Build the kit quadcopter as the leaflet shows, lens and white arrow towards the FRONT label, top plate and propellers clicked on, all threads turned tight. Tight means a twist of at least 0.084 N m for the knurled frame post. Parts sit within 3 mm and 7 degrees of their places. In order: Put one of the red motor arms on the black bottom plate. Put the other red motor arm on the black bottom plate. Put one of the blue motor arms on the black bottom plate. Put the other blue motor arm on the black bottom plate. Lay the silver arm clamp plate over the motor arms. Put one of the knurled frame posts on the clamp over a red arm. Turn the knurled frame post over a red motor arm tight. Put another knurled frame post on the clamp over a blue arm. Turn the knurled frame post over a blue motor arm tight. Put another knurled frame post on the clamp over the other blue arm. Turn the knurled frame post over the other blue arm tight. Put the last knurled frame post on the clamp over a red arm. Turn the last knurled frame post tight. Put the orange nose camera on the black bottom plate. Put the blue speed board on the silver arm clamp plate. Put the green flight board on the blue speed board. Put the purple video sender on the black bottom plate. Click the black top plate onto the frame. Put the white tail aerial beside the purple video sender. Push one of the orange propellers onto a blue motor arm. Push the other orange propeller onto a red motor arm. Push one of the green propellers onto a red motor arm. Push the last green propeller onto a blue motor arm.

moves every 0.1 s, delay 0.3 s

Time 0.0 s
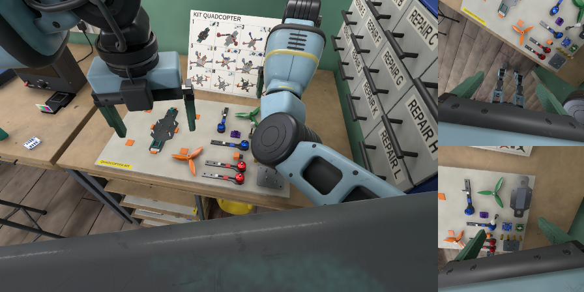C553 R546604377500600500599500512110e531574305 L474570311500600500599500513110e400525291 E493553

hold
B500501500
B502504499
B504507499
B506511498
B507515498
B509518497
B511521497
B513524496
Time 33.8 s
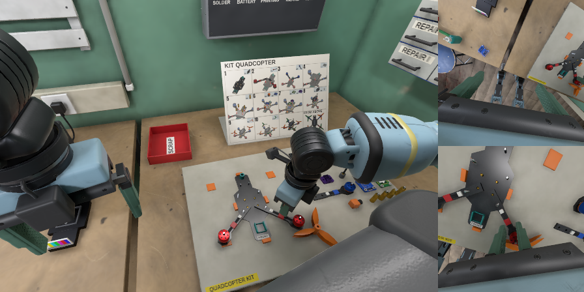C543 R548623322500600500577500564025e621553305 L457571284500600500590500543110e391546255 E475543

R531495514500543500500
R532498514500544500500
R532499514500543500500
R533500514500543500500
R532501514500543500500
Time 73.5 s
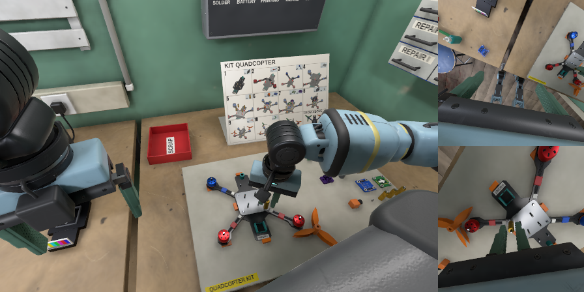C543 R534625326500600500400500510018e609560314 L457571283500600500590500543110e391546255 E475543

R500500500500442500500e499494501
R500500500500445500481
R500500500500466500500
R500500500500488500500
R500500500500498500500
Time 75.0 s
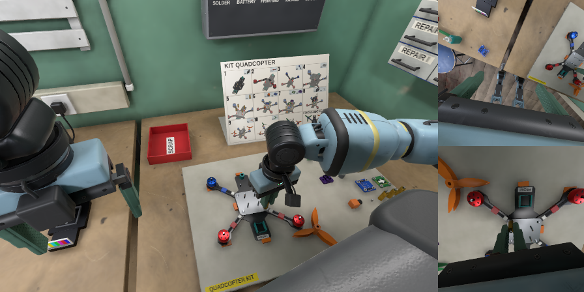C543 R534625326500600500402500481010e609560314 L457571284500600500590500543110e391546255 E475543

R500500500500558500500e500501500
R500500500500559500500
R501500500500559500500
R501500500500558500500
R501500500500558500500
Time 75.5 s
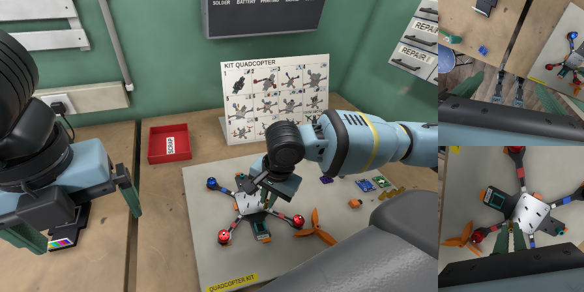C543 R534625326500600500437500578010e609562313 L457571284500600500590500543110e391546255 E475543

R500500500500558500500e500501500
R500500500500558500500
R500500500500558500500
R501500500500558500500
R501500500500558500500
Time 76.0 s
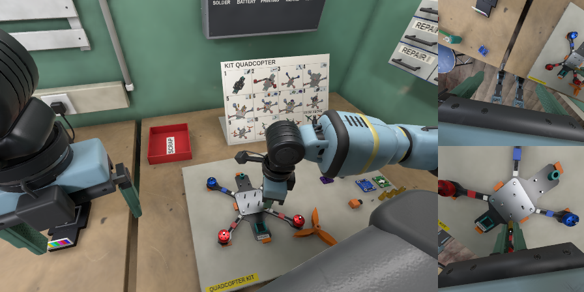C543 R534625326501600500539500592010e609564313 L457571284500600500590500543110e391546255 E475543

R501500500500559500500e501501499
R500500500500559500500
R500500500500558500500
R500500500500558500500
R500500500500558500500
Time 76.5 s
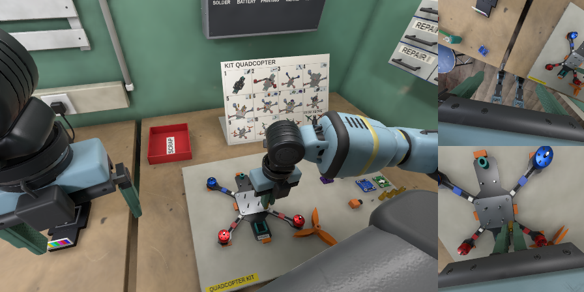C543 R534625326500600500600500508010e609566312 L457571284500600500590500543110e391546255 E475543

R500500500500558500500e501502499
R500500500500558500500
R500500500500555500510
R500500500500535500508
hold
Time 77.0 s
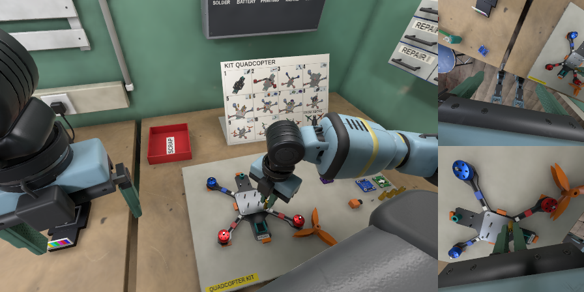C543 R534625326500600500554500416010e609568311 L457571284500600500590500543110e391546255 E475543

hold
R500500500500496500500
R500500500500476500500
R500500500500454500500e500494502
R500500500500444500500
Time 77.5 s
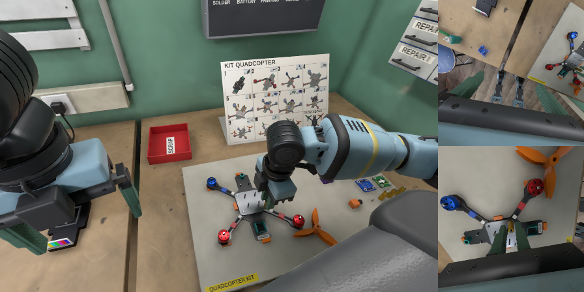C543 R534625326500600500528500404018e609569311 L457571284500600500590500543110e391546255 E475543

R500500500500442500500
R501500500500442500500
R500500500500442500500
R500500500500442500500e500494502
R500500500500442500500
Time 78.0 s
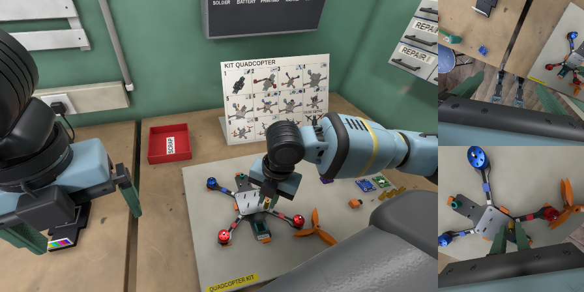C543 R534625326500600500595500469018e609567312 L457571284500600500590500543110e391546255 E475543

R500500500500442500500
R500500500500442500500
R500500500500442500500
R500500500500441500500e500494502
R500500500500441500500
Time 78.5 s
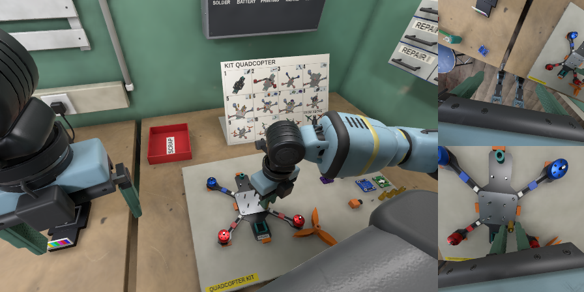C543 R534625326500600500572500569018e609565312 L457571284500600500590500543110e391546255 E475543

R500499500500442500500
R500500500500442500500
R500500500500442500500
R500500500500442500500e500494501
R500500500500442500500
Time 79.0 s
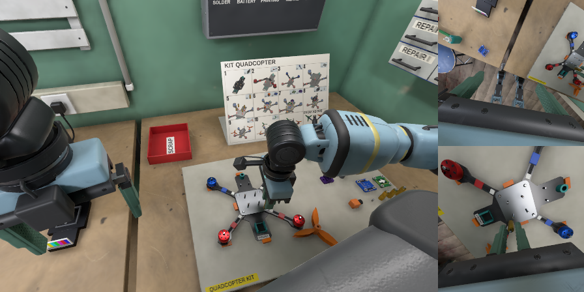C543 R534625326500600500472500596018e609563313 L457571283500600500590500543110e391546255 E475543

R500500501501442500500
R500501500500442500500
R500500500500442500500
R500500500500442500500e500494502
R500499500500442500500
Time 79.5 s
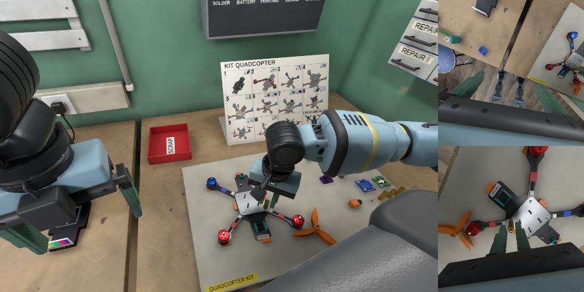C543 R534625326500600500402500521018e609561313 L457571284500600500590500543110e391546255 E475543

R500499500500442500500
R500500500500442500500
R500500500500446500481
R500500500500465500500
hold
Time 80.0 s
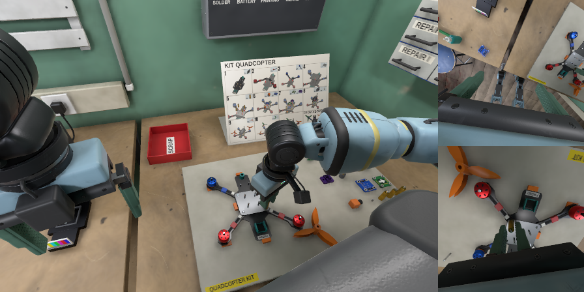C543 R534625326500600500435500424018e609559314 L457571283500600500590500543110e391546255 E475543

hold
hold
hold
hold
hold
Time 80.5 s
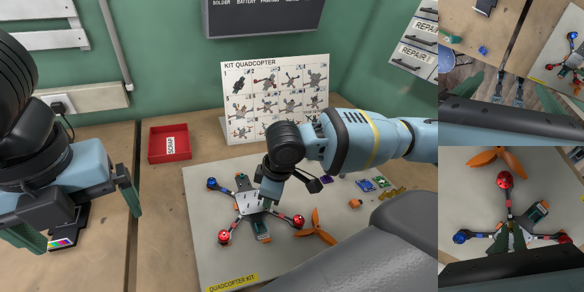C543 R534625326500600500461500408010e609559314 L457571284500600500590500543110e391546255 E475543

R500500500500524500500
R500500500500548500500e500500500
R500500500500557500500
R500500500500558500500
R500500500500558500500
R500500500500558500500e501501499
R500500500500558500500
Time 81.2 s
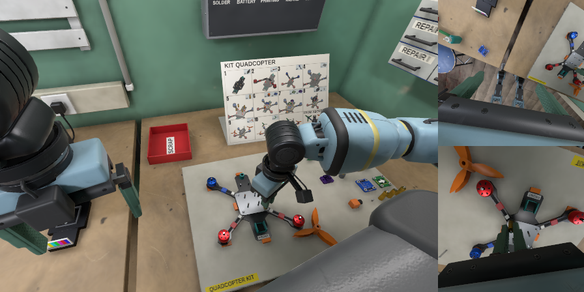C543 R534625326500600500413500451010e609560314 L457571284500600500590500543110e391546255 E475543

R500500500500558500500
R500500500500558500500
R500500500500558500500
R500500500500558500500e501501500
R500500500500558500500
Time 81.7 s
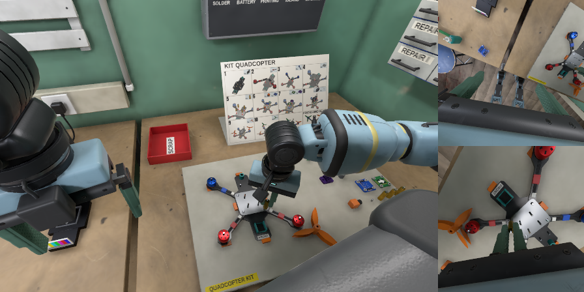C543 R534625326500600500416500554010e609562313 L456571284500600500590500543110e391546255 E475543

R500500500500559500500
R500500500500559500500
R501500500500558500500
R500500500500558500500e501502499
R500500500500558500500
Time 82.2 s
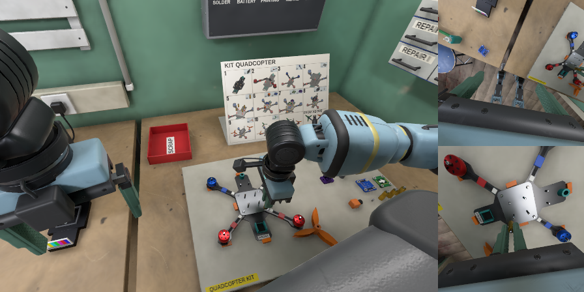C543 R534625326500600500509500600010e609564313 L457571283500600500590500543110e391546255 E475543

R500500500500558500500
R500500500500558500500
R500500499500558500500e500502499
R500500499500558500500
R500500500500558500500
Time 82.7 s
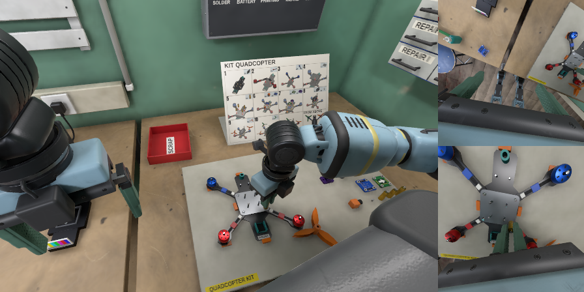C543 R534625326500600500592500540010e609566312 L457571284500600500590500543110e391546255 E475543

R500500500500558500500
R500500500500558500500e500502500
R500500500500558500500
R500500500500555500510
R500500500500535500508
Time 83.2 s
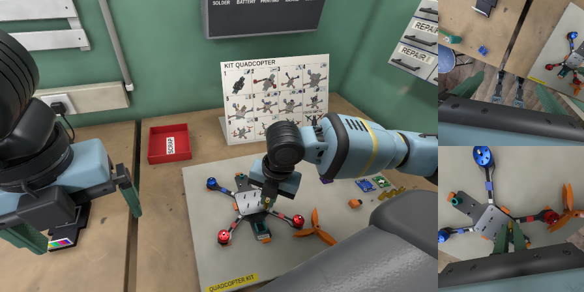C543 R534625326500600500578500438010e609568311 L457571284500600500590500543110e391546255 E475543

hold
hold
R500500500500496500500
R500500500500476500500
R500500500500454500500
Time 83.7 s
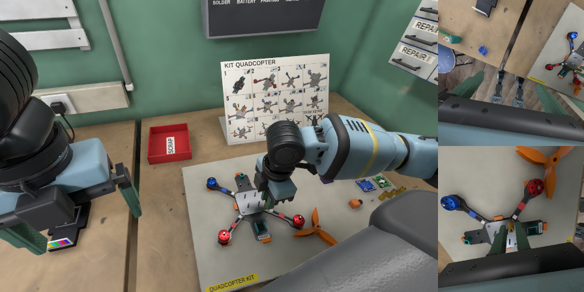C543 R534625326500600500526500404018e609569311 L457571283500600500590500543110e391546255 E475543

R500500499500444500500e500493502
R500500500500442500500
R500500500500442500500
R500500500500442500500
R500499500500442500500
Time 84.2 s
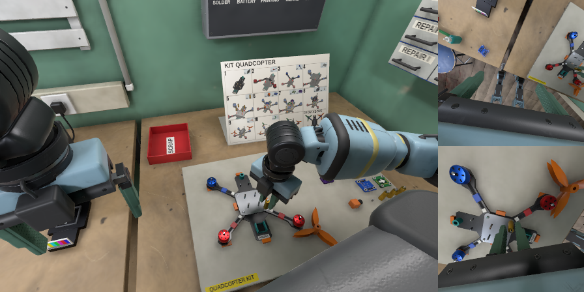C543 R534625326500600500580500441018e609567312 L457571284500600500590500543110e391546255 E475543

R500500500500442500500e499494502
R500500500500442500500
R500500500500442500500
R500500500500441499500
R500500500500441500500
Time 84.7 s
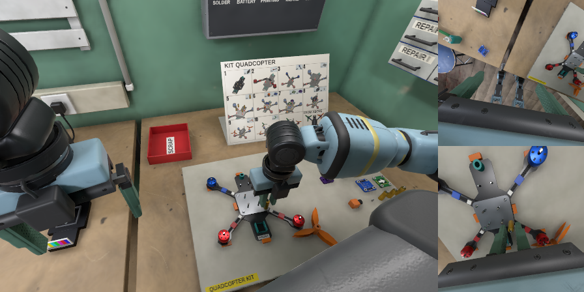C543 R534625326500600500590500543018e609565312 L457571284500600500590500543110e391546255 E475543

R500500500500442500500e500494502
R500500500500442500500
R500499500500442500500
R500500500500442500500
R500500500500442500500
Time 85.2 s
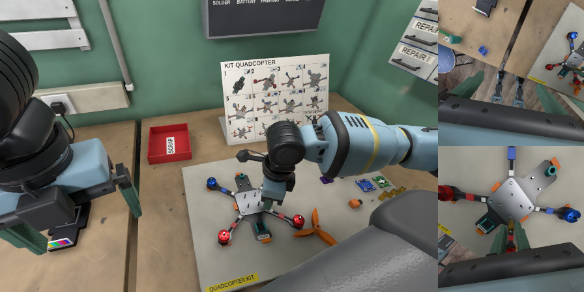C543 R534625326500600500504500600018e609563313 L457571283500600500590500543110e391546255 E475543

R500500500500442500500e498494502
R500500500500442500500
R500500501500442500500
R500500500500442500500
R500500500500442500500
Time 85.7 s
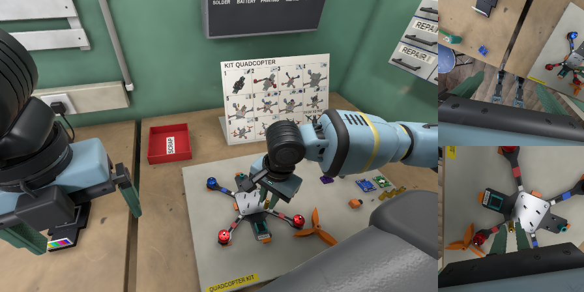C543 R534625326500600500414500551018e609561314 L457571284500600500590500543110e391546255 E475543

R500500500500442500500
R500500500500442500500e501495501
R500500500500442500500
R500500500500446500481
R500500500500465500500
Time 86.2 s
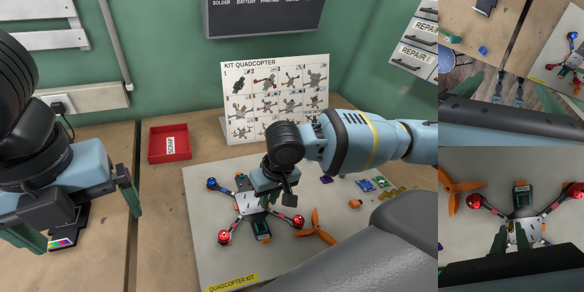C543 R534625326501600500414501448018e609560314 L457571284500600500590500543110e391546255 E475543

hold
hold
hold
hold
R500500500500524500500
